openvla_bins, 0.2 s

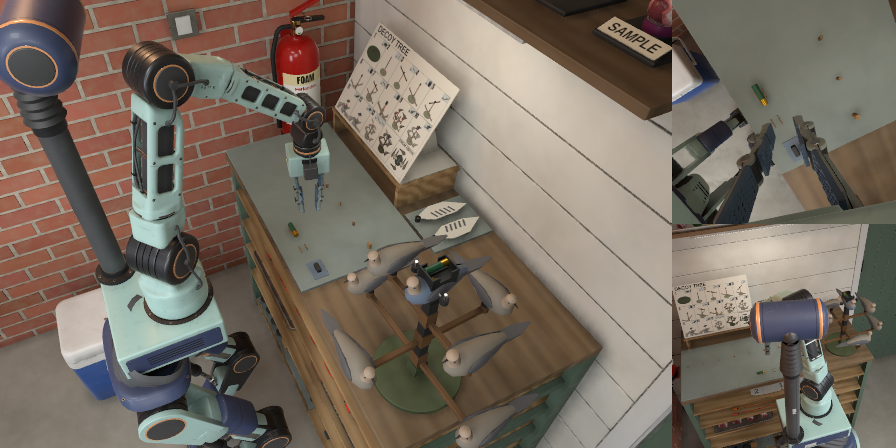R -67 -53 1360, -1 66 75, 98 -15 14, 29. Base. Camera 1092, 0 -70 -72

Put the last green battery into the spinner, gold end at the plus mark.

107 136 159 124 113 113 54 128 128 128
